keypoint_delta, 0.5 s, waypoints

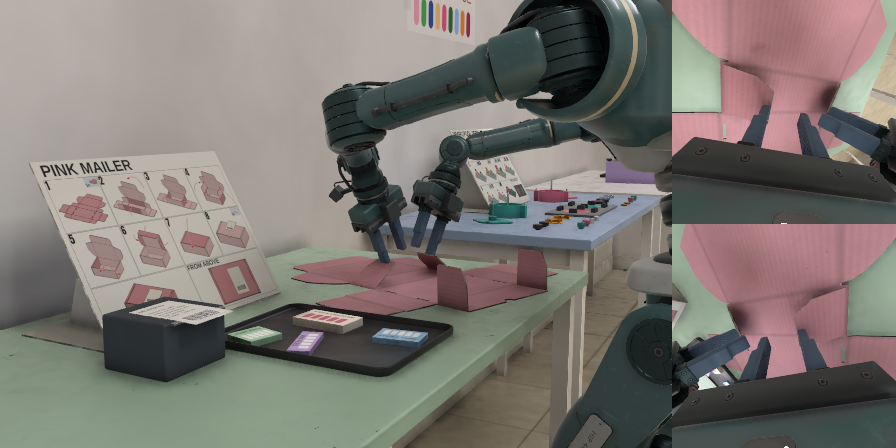R 180 260 1548, -32 90 -29, 68 44 59, 40. L 110 260 1489, 32 90 29, 68 -43 59, 40. Base. Camera 326, 0 14 99, 100 1 0

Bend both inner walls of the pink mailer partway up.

R581454529510520510554512549 L462454423489521491445512452 B500500500
